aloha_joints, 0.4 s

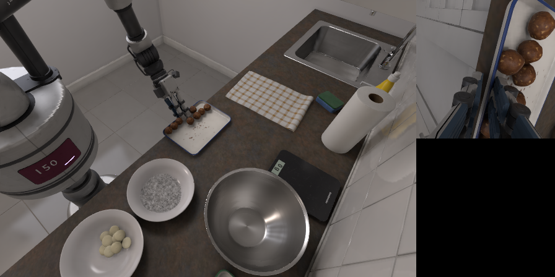R joints -81 62 104 98 -39 69, 261 437 12, 63 0 -78, 78 0 63, 16. Torso joints 216. Camera 686 27 663, -34 48 -81, 78 62 4
[-1.413, 1.090, 1.818, 1.707, -0.677, 1.199, 0.13, 0.216]

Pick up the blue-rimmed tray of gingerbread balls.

[-1.413, 1.090, 1.817, 1.709, -0.678, 1.198, 0.00, 0.216]
